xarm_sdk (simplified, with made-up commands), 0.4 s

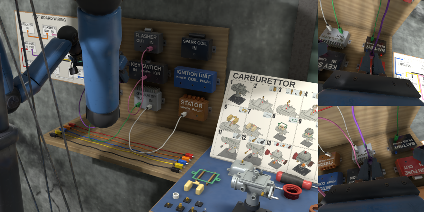R 550 27 233, 64 2 -77, 2 100 4, 12. L 552 163 231, 64 -3 -77, -2 100 -5, 12. Base. Camera -676 -776 677, 83 44 -36, 47 -88 2
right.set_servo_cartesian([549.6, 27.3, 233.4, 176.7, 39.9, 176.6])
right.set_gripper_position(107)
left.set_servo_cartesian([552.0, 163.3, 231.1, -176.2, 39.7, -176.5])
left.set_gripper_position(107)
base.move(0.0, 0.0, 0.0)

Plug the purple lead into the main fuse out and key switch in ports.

right.set_servo_cartesian([596.4, 31.0, 235.0, 176.3, 39.9, 177.1])
right.set_gripper_position(0)
left.set_servo_cartesian([595.2, 161.6, 234.0, -176.1, 40.1, -177.4])
left.set_gripper_position(0)
